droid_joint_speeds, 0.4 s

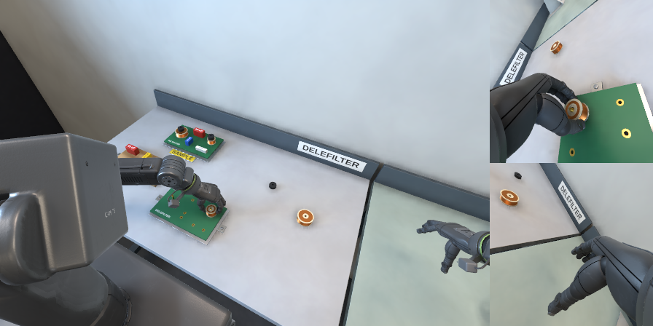R joints 115 79 -118 81 117 -56 -37, 524 -473 152, 0 0 -100, 86 50 0, 81, tips 13 -10 103, 18 89 104, 3 90 105, -11 90 102, -24 88 86. L joints 52 57 -67 125 65 -57 5, 421 114 40, 0 1 -100, -50 86 1, 29, tips 12 -17 105, 20 -59 105, 5 -59 105, -9 -35 47, -18 -35 43. Torso joints 699. Base. Camera 63 -176 731, 62 30 -72, 46 -89 2

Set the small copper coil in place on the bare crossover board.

[0.00, 0.00, 0.00, 0.00, 0.00, 0.00, 0.00, 0.00, 0.000, 0.000, 0.000, 0.000, 0.000, 0.000, 0.000, 0.000, 0.000, 0.000, 0.000, 0.000, 0.000, 0.000, 0.000, -0.01, 0.00, 0.00, -0.01, -0.01, 0.01, 0.00, 0.61, -0.004, 0.043, 0.008, 0.002, -0.021, 0.004, 0.001, -0.022, 0.006, 0.000, 0.000, 0.000, 0.000, 0.000, 0.000, 0.000, 0.000, 0.000, 0.000]
